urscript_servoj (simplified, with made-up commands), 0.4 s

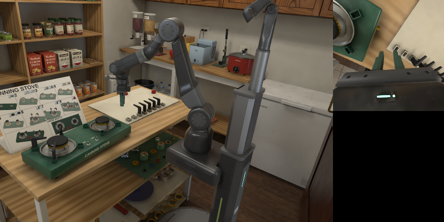R joints -19 32 87 0 60 -20, 532 96 139, 0 1 -100, 63 -78 0, 24. Torso joints 505. Base. Camera -493 1019 732, 55 -72 -42, -78 -63 7
servoj([-0.3326, 0.5658, 1.5262, 0.0064, 1.0447, -0.3525])
rq_move(198)
set_torso([0.505])
set_base([0.000, 0.000, 0.0000])

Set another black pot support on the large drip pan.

servoj([-0.1257, 0.5686, 1.5754, 0.0033, 0.9937, -0.0903])
set_base([0.000, 0.000, 0.0001])
